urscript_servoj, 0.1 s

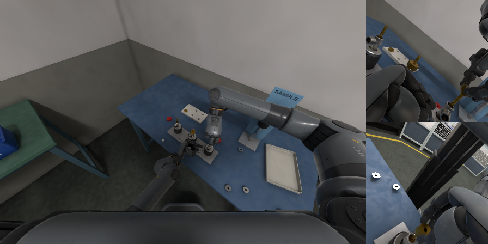R joints 52 52 -58 104 107 -101 -104, 434 -151 163, -1 -2 -100, -97 25 1, 17, tips 16 28 124, 25 63 125, 6 62 124, -14 43 56. L joints -15 12 -42 107 38 -12 41, 426 -92 92, 9 -96 -26, -100 -9 0, 0, tips 23 -44 81, 24 -47 124, 6 -44 75, -13 -40 67. Torso joints 799. Base. Head 0 52. Camera 126 0 697, 62 0 -79, 0 -100 0
servoj([0.9042, 0.9138, -1.0099, 1.8145, 1.8626, -1.7650, -1.8166]) # right
rq_move(209) # right
set_thumb([0.016, 0.028, 0.124]) # right
set_index([0.025, 0.063, 0.125]) # right
set_middle([0.006, 0.062, 0.124]) # right
set_ring([-0.014, 0.043, 0.056]) # right
servoj([-0.2655, 0.2121, -0.7311, 1.8623, 0.6713, -0.2142, 0.7157]) # left
rq_move(255) # left
set_thumb([0.023, -0.044, 0.081]) # left
set_index([0.024, -0.047, 0.124]) # left
set_middle([0.006, -0.044, 0.075]) # left
set_ring([-0.013, -0.040, 0.067]) # left
set_torso([0.799])
set_base([0.000, 0.000, 0.0000])
set_head([-0.0004, 0.9065])

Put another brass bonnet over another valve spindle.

servoj([0.9012, 0.9095, -1.0133, 1.8087, 1.8554, -1.7614, -1.8218]) # right
rq_move(250) # right
set_thumb([0.019, 0.046, 0.118]) # right
set_index([0.024, 0.051, 0.121]) # right
set_middle([0.006, 0.054, 0.121]) # right
set_ring([-0.013, 0.043, 0.056]) # right
set_thumb([0.023, -0.044, 0.080]) # left
set_base([0.000, 0.000, 0.0002])
